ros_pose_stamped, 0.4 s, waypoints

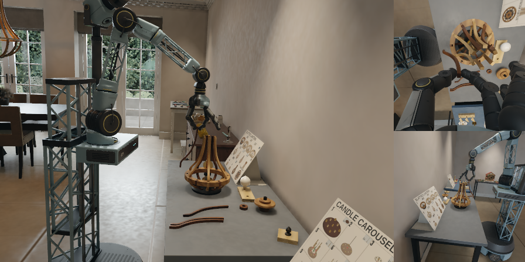R 517 179 368, 0 -4 -100, 100 4 -1, 6, tips 0 -17 175, 30 113 166, 0 13 178, -30 113 166. Base. Camera 655 -1475 674, -8 98 -20, 99 10 5
pose: {position: {x: 0.5168, y: 0.1794, z: 0.3685}, orientation: {x: 0.694, y: 0.720, z: -0.016, w: 0.012}}
gripper: {position: 0.0062}
thumb: {thumb_x: 0.0000, thumb_y: -0.0169, thumb_z: 0.1752}
index: {index_x: 0.0303, index_y: 0.1126, index_z: 0.1660}
middle: {middle_x: 0.0000, middle_y: 0.0126, middle_z: 0.1783}
ring: {ring_x: -0.0303, ring_y: 0.1129, ring_z: 0.1664}
base: {forward: 0.0000, left: 0.0000, turn_left: 0.000}

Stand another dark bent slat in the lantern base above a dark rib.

pose: {position: {x: 0.5276, y: 0.1993, z: 0.3507}, orientation: {x: 0.674, y: 0.739, z: -0.014, w: 0.012}}
gripper: {position: 0.0000}
thumb: {thumb_x: 0.0000, thumb_y: -0.0158, thumb_z: 0.1752}
index: {index_x: 0.0303, index_y: 0.1130, index_z: 0.1656}
middle: {middle_x: 0.0000, middle_y: 0.0095, middle_z: 0.1770}
ring: {ring_x: -0.0303, ring_y: 0.1127, ring_z: 0.1665}
